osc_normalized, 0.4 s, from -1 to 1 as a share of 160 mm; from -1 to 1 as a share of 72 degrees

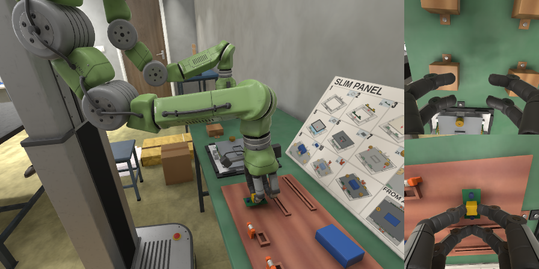R 458 -260 35, 12 1 -99, -5 100 0, 11, tips 18 -13 146, 18 14 145, -18 5 143, -18 -5 143. L 460 266 99, 0 0 -100, 99 13 0, 45, tips 19 30 130, 18 -30 130, -18 -30 130, -18 30 130. Base. Camera 303 -667 411, 3 91 -42, 99 -7 -8

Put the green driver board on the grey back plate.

[-0.002, 0.236, 0.178, 0.000, -0.001, 0.206, 1.00, 0.000, 0.000, 0.000, 0.000, 0.005, 0.006, 0.000, 0.000, 0.000, 0.000, -0.009, 0.007, 0.000, 0.000, 0.000, 0.000, 0.000, 0.000, 0.29, 0.000, 0.000, 0.000, 0.000, 0.000, 0.000, 0.000, 0.000, 0.000, 0.000, 0.000, 0.000, 0.000, 0.000, 0.000]
